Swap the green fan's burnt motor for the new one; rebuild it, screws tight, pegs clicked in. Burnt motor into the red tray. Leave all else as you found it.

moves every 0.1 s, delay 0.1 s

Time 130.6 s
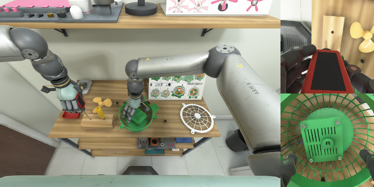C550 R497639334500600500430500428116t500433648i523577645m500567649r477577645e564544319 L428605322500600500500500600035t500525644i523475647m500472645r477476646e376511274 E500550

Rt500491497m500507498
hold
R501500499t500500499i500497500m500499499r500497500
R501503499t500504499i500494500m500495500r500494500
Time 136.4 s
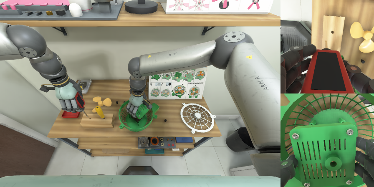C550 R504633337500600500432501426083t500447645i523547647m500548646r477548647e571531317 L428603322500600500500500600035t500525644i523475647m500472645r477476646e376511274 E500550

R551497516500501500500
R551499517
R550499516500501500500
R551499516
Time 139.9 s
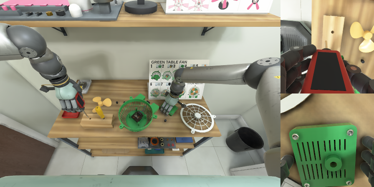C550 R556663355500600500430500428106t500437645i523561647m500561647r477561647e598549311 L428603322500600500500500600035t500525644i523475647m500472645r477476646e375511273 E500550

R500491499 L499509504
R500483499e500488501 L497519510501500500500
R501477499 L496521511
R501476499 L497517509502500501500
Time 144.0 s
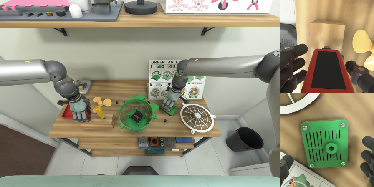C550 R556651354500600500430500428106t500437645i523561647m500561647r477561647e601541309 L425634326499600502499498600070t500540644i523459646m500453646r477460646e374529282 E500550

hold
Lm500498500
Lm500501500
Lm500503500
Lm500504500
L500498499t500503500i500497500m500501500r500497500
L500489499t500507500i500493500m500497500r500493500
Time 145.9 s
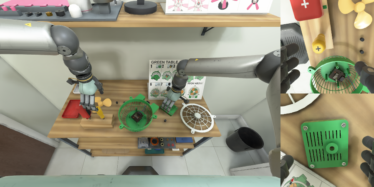C550 R556651354500600500430500428106t500437645i523561647m500561647r477561647e601541309 L452608331500600501528499596087t500552644i523449646m500448646r477449646e395510295 E500550

L548525507500514500500
L545529507500513499500
L542533506500513499500
L541535505500513499500
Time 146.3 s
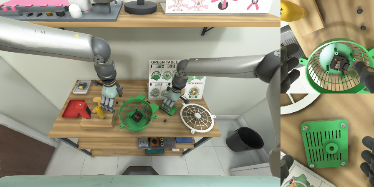C550 R556651354500600500430500428106t500437645i523561647m500561647r477561647e600541309 L472620334500600500548500588087t500552644i523449646m500448646r477449646e413516308 E500550

L540535506500512500500
L537533505500511500500
L534530504500510499500
L525521503501508499500
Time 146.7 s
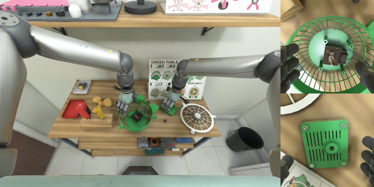C550 R556651354500600500430500428106t500437645i523561647m500561647r477561647e601541309 L488633337500600499561501579087t500552644i523449646m500448646r477449646e427524314 E500550

L515513501501505500500
L506506500
hold
hold
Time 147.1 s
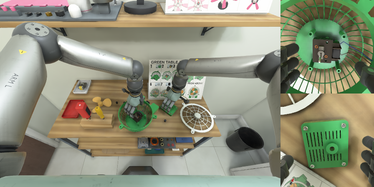C550 R556651354500600500430500428106t500437645i523561647m500561647r477561647e600541309 L496640338500600500567501574087t500552644i523449646m500448646r477449646e436529317 E500550

hold
hold
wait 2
R499499499 L498499499
hold
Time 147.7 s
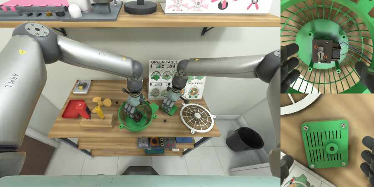C550 R556651354500600500430500428106t500437645i523561647m500561647r477561647e600541309 L495640338500600500567500574087t500552644i523449646m500448646r477449646e435529317 E500550

hold
L499499499
hold
L500505498
L502517496e507509502
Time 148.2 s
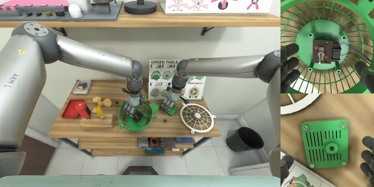C550 R556651354500600500430500428106t500437645i523561647m500561647r477561647e600541309 L495640338500600500567500574087t500552644i523449646m500448646r477449646e435529317 E500550

L504527494
L505530493
L503527494
L501520496
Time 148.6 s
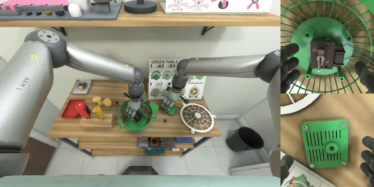C550 R555651354500600500430500428106t500437645i523561647m500561647r477561647e600541309 L497651336500600500567500574087t500552644i523449646m500448646r477449646e439536318 E500550

L499516498
L499515499
L500512499
hold
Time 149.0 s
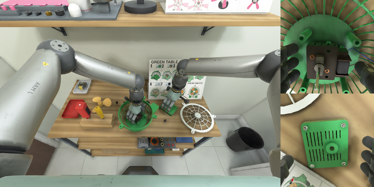C550 R556651354500600500430500428106t500437645i523561647m500561647r477561647e601541309 L497659335500600500567500574087t500552644i523449646m500448646r477449646e441541319 E500550

hold
hold
Lt500499500i500502500m500503500r500502500
Lt500495500i500505500m500506500r500506500
Li500505500m500506500
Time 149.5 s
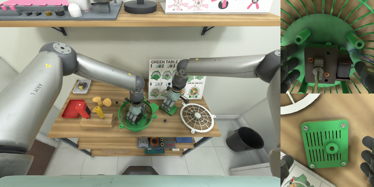C550 R556651354500600500430500428106t500437645i523561647m500561647r477561647e601541309 L497659336500600500567500574083t500552644i523451646m500451646r477451646e441541319 E500550

Li500505500m500506500r500506500
Li500505500m500506500r500505500
Lt500498500i500505500m500506500r500505500
Lt500497500i500505500m500505500r500505500
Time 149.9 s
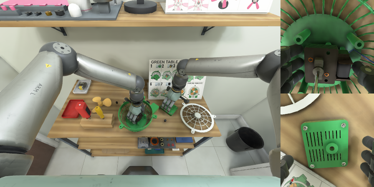C550 R556651354500600500430500428106t500437645i523561647m500561647r477561647e600541309 L497659336500600500567500574073t500548644i523457646m500458646r477457646e441541319 E500550

Lt500496500i500505500m500505500r500505500
Lt500496500i500505500m500505500r500505500
Lt500495500i500505500m500500501r500505500
Lt500495500i500505500r500500501
Lt500499500i500501500m500501500r500501500
Lt500487499i500506499m500508499r500507499
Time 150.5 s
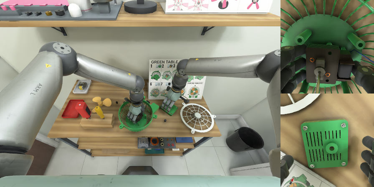C550 R556651354500600500430500428106t500437645i523561647m500561647r477561647e601541309 L497659336500600500567500574066t500544645i523462647m500460647r477461647e441541319 E500550

Lt500475496i500513498m500514498r500514498
Lt500466492i500518497m500518497r500519497
hold
Lt500466490i500520496m500519496r500520496
Lt500466491m500519497
hold
L499497499
L499487499
L499473499
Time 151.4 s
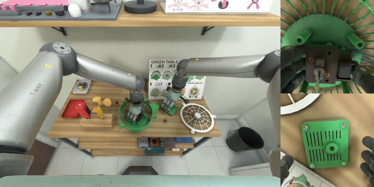C550 R556651354500600500430500428106t500437645i523561647m500561647r477561647e600541309 L497659335500600500567500574060t500541645i523463646m500463647r477463647e441541319 E500550

L497458500
L491450501500499500500
L479453507500496499500e475468492
L465461511500494500500
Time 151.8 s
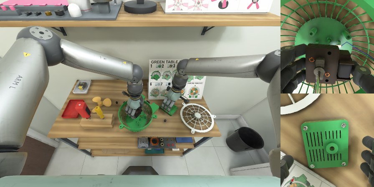C550 R555651354500600500430500428106t500437645i523561647m500561647r477561647e600541309 L495641336500600500566500575060t500541645i523463646m500463647r477463647e436531317 E500550

L456470514499492500500
L453478515499491500500
L449486517500491500500
L448491517500491500500
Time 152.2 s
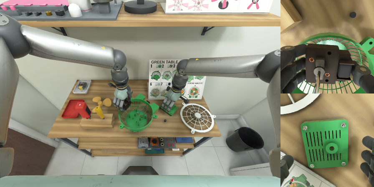C550 R556651354500600500430500428106t500437645i523561647m500561647r477561647e601541309 L473630344500600500555500583060t500541645i523463646m500463647r477463647e416521311 E500550

L449494516500491500500e470498488
L449495517500490500500
L450498516500491501500e473510490
L448501516500491501500
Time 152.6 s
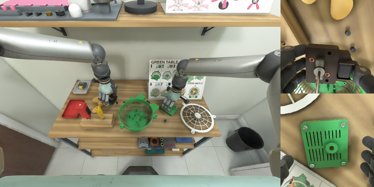C550 R556651354500600500430500428106t500437645i523561647m500561647r477561647e601541309 L451629352500600500543500590060t500541645i523463646m500463647r477463647e403523305 E500550

L449506512500491500500
L449509507501490500500e475514488
L448511500501491501500e473519486
L447510496500491501500e475516485
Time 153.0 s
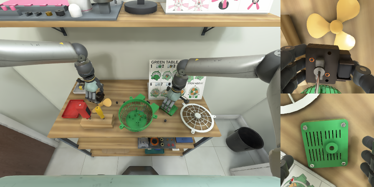C550 R556651354500600500430500428106t500437645i523561647m500561647r477561647e601541309 L429633356500600500530500595060t500541645i523463646m500463647r477463647e391529299 E500550

L449510495500491500500e479510485
L449510496500491500500e481509485
L448511496500491500500e481516485
L448510496500491501500e483517486
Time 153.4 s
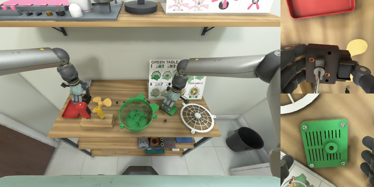C550 R556651354500600500430500428106t500437645i523561647m500561647r477561647e601541309 L406638354501600499517500599060t500541645i523463646m500463647r477463647e381534292 E500550

L448510495501491501500e487512488
L450510495501491500500e490510490
L455508496500492500500e491514492
L464506496500493501500
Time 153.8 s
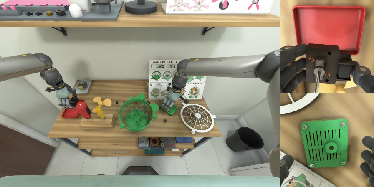C550 R556651354500600500430500428106t500437645i523561647m500561647r477561647e601541309 L384644353501600500504500600060t500541645i523463646m500463647r477463647e375540286 E500550

L476504497500495501500
L488501498
L496498499
hold
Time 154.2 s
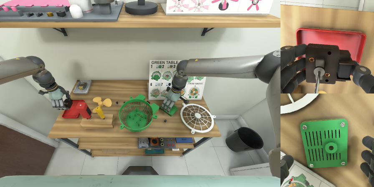C550 R556652354500600500430500428106t500437645i523561647m500561647r477561647e601541309 L377646353500600500499500600060t500541645i523463646m500463647r477463647e375542285 E500550

hold
hold
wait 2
L503497498
hold
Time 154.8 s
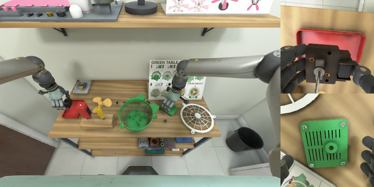C550 R556651354500600500430500428106t500437645i523561647m500561647r477561647e601541309 L377646353500600500499500600060t500541645i523463646m500463647r477463647e375542285 E500550

L502497499
hold
hold
L506509501
L510521503
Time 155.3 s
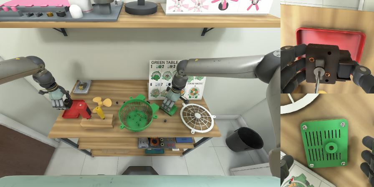C550 R556651354500600500430500428106t500437645i523561647m500561647r477561647e601541309 L377646353500600500499500600060t500541645i523463646m500463647r477463647e375543286 E500550

L509527503
L505527501
L502521499
L501513498
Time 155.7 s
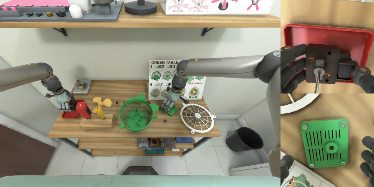C550 R556652354500600500430500428106t500437645i523561647m500561647r477561647e601541309 L380657354500600499499501600060t500541645i523463646m500463647r477463647e378548289 E500550

L501504498
hold
hold
L501500499
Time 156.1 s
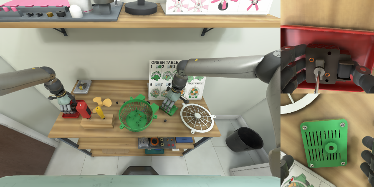C550 R556651354500600500430500428106t500437645i523561647m500561647r477561647e601541309 L380661354500600500499500600060t500541645i523463646m500463647r477463647e378550290 E500550

Lt500474494i500515498m500514498r500515497
Lt500491499i500505500m500505500r500505500
Lt500501500i500499500m500499500r500499500
hold
Li500499500m500499500r500499500
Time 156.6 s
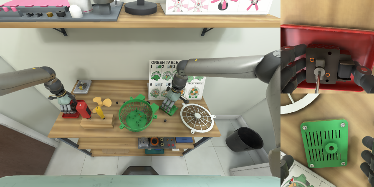C550 R556652354500600500430500428106t500437645i523561647m500561647r477561647e601541309 L380661354500600500499500600064t500543645i523461647m500462647r477462647e378550290 E500550

Lt500500501i500499500m500499500r500499500
Lt500502500i500497500m500497500r500497500
Lt500506500i500493500m500493500r500492500
Lt500510500i500490500m500490500r500490500
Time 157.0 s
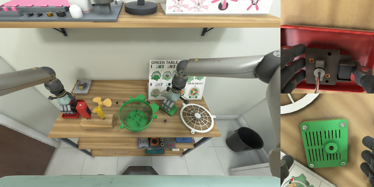C550 R556651354500600500430500428106t500437645i523561647m500561647r477561647e601541309 L380661354500600500499500600067t500545645i523460647m500460647r477460647e378550290 E500550

L501499499i500491500m500490500r500491500
Lt500505500i500494500m500494500r500494500
hold
hold
hold
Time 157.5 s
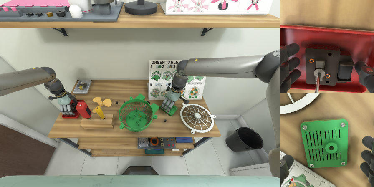C550 R556651354500600500430500428106t500437645i523561647m500561647r477561647e601541309 L380662354500600500499500600085t500553645i523450647m500450647r477449647e378550290 E500550

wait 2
R501491497 L501490499
R500482495 L501481499
R500473493 L501471498
R501471491 L501464498
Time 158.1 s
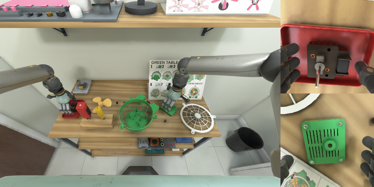C550 R556647353500600500430500428106t500437645i523561647m500561647r477561647e602539308 L380657354500600500499500600086t500553645i523450647m500450647r477449647e378548289 E500550

R501475492 L501463499
R500482495 L501467499
R500491497 L501474500
L501483500
